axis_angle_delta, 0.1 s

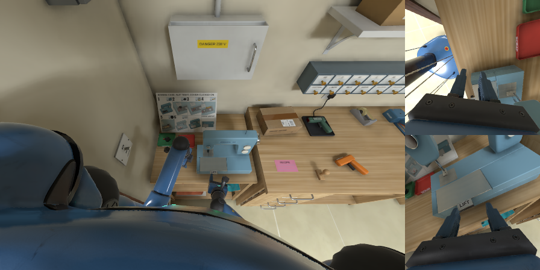R 356 -3 892, 75 12 -65, 5 -99 -14, 60. L 379 191 949, 0 0 -100, 99 -14 0, 30. Base. Head 15 57. Camera 98 18 1744, 52 14 -84, 25 -97 0

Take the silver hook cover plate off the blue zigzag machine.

right position: -0.1 1.3 -0.2; rotation: -0.51 -0.18 0.84 11.5
left position: 0.0 0.0 0.0
base: 0.0 0.0 0.0
head: -0.1 0.0
